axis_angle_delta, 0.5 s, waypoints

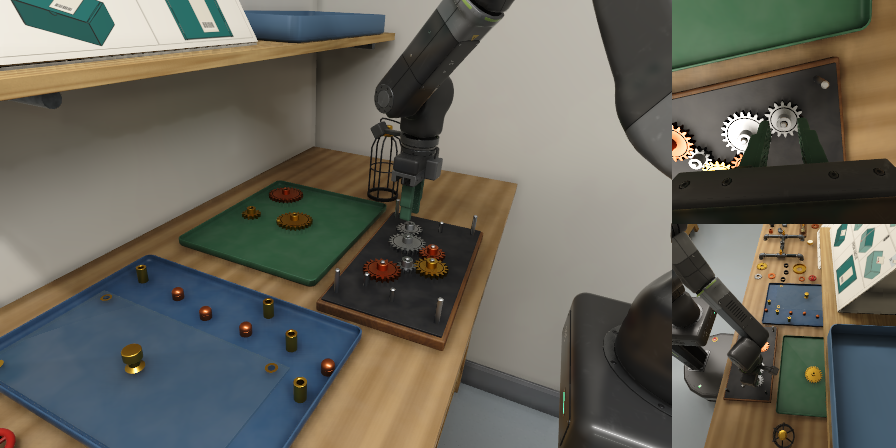R 462 -284 69, 1 0 -100, -11 -99 0, 30. Camera 263 483 428, 38 -81 -45, -90 -44 4

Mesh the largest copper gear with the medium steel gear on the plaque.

position: 9.9 -1.6 2.9; rotation: -0.10 -0.70 -0.71 10.7
